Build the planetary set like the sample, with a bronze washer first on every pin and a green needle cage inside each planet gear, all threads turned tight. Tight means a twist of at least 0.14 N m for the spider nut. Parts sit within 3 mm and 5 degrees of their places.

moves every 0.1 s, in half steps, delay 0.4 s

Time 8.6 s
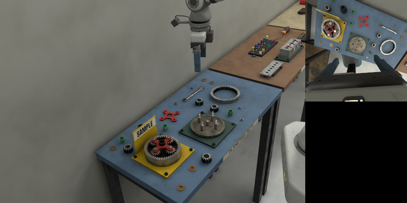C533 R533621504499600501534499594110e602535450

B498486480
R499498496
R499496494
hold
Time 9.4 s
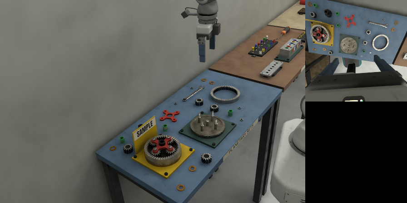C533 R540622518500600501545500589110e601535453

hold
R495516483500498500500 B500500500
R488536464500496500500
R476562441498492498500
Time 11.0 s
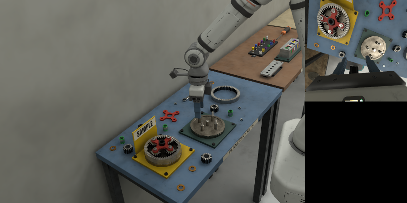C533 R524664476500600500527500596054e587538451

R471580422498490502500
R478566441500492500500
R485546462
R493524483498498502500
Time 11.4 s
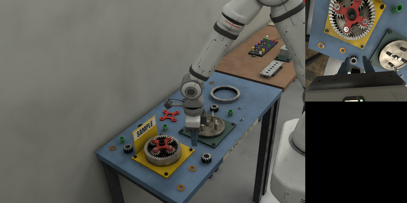C533 R518682458501600501520499598040e570545448

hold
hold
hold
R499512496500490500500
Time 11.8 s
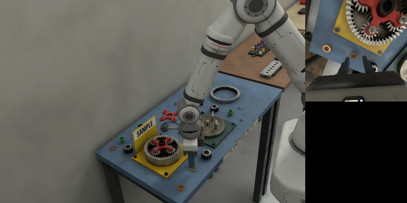C533 R514694447501600501515499599040e557553443

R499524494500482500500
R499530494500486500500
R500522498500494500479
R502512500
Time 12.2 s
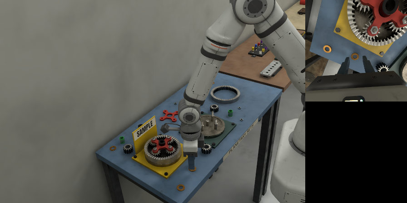C533 R513695447500600500514500599040e556553443

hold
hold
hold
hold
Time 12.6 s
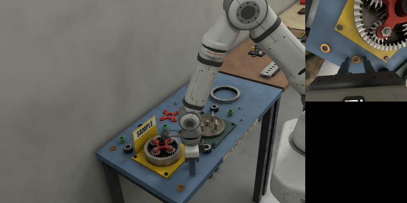C533 R513700446500600500505500600040e552556443

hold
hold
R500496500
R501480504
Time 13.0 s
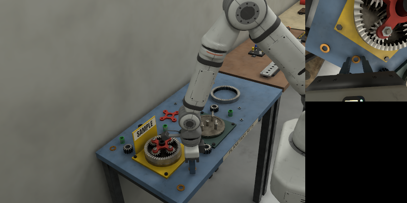C533 R513700446500600500506500600028e552557443

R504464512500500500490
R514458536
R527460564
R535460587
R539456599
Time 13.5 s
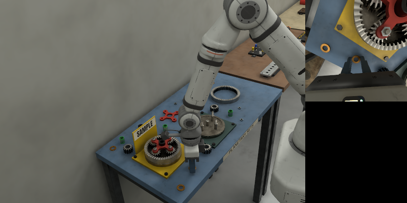C533 R513699446500600500506500600027e553556443

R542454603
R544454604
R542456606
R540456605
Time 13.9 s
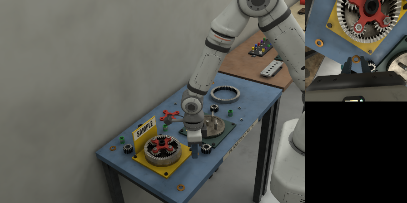C533 R519689460500600500506500600027e565548452

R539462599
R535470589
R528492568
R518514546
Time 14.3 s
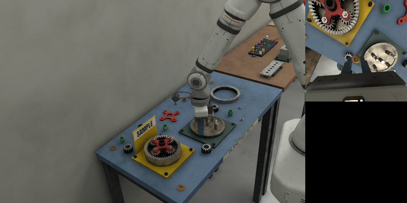C533 R527681479500600500506500600027e574545458

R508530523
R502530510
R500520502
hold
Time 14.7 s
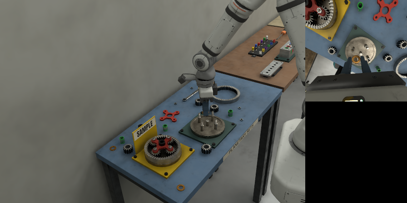C533 R535676499500600500506500600027e580544465

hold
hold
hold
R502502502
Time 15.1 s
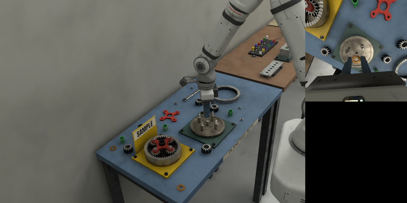C533 R535681501500600500506500600027e578546468

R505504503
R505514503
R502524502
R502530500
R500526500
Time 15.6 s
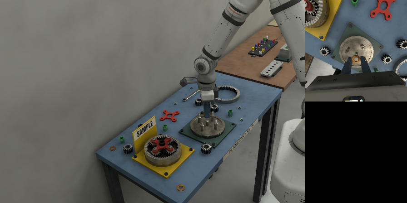C533 R536681501500600500505500600027e577546468

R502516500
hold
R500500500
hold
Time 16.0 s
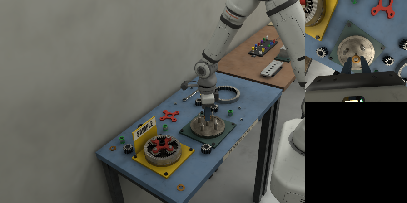C533 R536686501500600500506500600027e575548470

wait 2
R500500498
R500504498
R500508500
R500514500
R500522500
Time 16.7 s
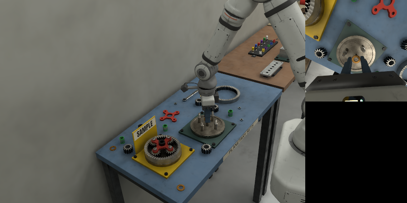C533 R536687501500600500506500600027e574549471

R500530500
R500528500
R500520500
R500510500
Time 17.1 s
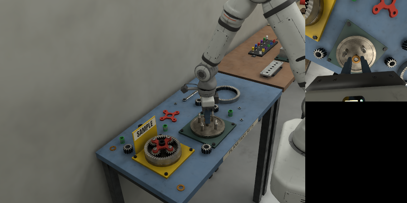C533 R536689501500600500506500600027e573550472

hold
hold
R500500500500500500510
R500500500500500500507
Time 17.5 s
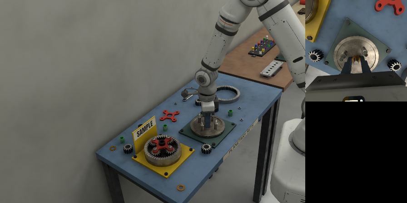C533 R536694501500600500506500600027e569553475

hold
hold
hold
hold
R500486500
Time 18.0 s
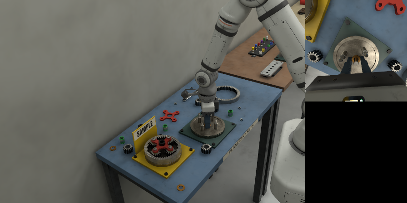C533 R536695501500600500506500600032e569553475

R500462500
R499434494
R496412487
R484420464
R469452434
R458490408498500498507
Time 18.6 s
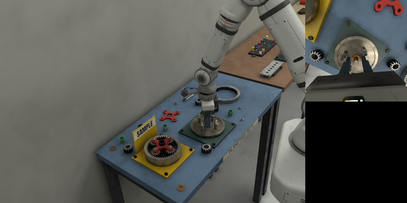C533 R536690501500600500506500600034e573549471

R451516393
R449528387500500500500
R446532383
R446532383
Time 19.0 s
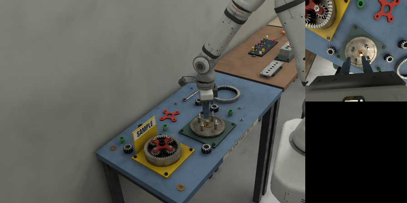C533 R533677494500600501506499600034e579543462

R446532383
R446532383
R446534381
R446534383
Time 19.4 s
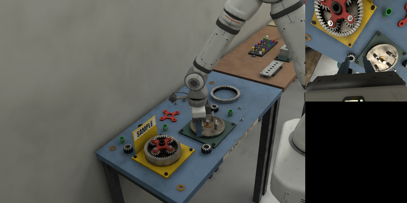C533 R522681471501600501505499600041e571545453

R449532387
R456530406
R469528434
R482522463
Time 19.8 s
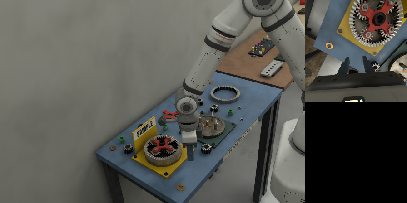C533 R511688447501600501505499600041e560550442

hold
hold
hold
R500512498
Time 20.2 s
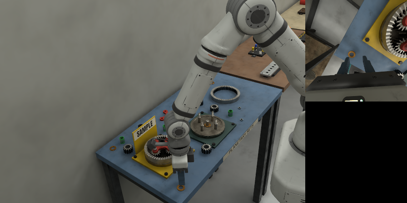C533 R502694427501600501505499600041e552556432

R499526496
R499528496
R498520498500500500478
R500510500
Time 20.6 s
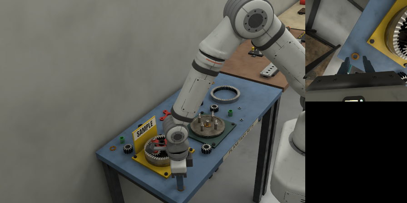C533 R501695425500600500505500600041e550558431

hold
hold
hold
hold
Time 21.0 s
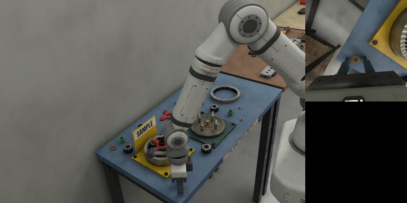C533 R501700425500600500506500600040e547561430

R500496500
R503482504500502500500
R508466511500504500500
R522462535500510500500
R537468561500518500500
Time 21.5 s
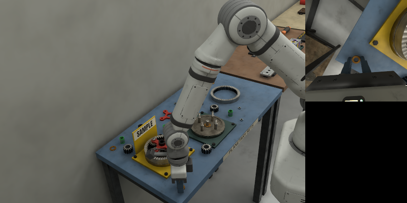C533 R501700425500600500505500600027e547561430

R550474583500524500500
R559472596500528500500
R562472601502530500500
R562472603502530500500
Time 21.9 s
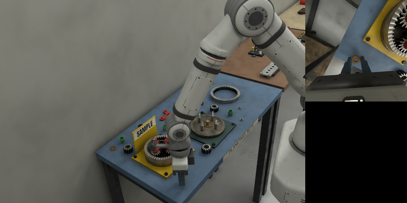C533 R505694431500600500513500599027e553555435

R562472603502530500500
R562470603500530500500
R562470603502530498500
R562472603502530498500
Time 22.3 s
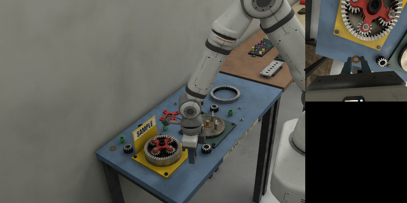C533 R517688452500600500533500594027e563548446

R562472601502530498500
R561474599502528500500
R553482586502526500500
R542494568500522500500
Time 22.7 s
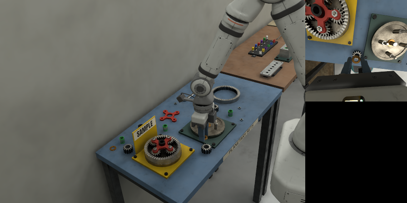C533 R529683471500600500550500587027e572544453

R523510543
R510522523
R501518508502500498500
hold
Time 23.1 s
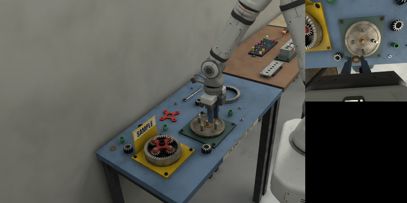C533 R541678489500600500566500575027e582542460

hold
hold
R502502502
R503506506
